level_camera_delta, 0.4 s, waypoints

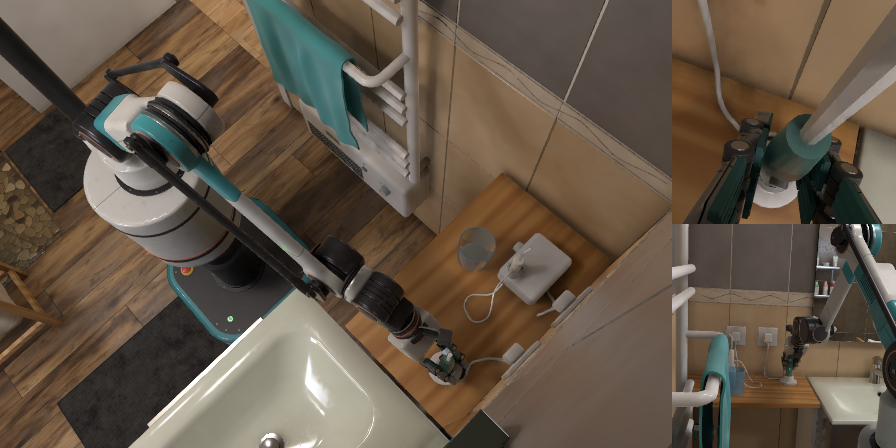R 61 1228 135, 50 77 -40, -63 1 -78, 28. Camera 1316, -13 93 34, 99 14 0

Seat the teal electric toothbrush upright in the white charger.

R500507500500500500495
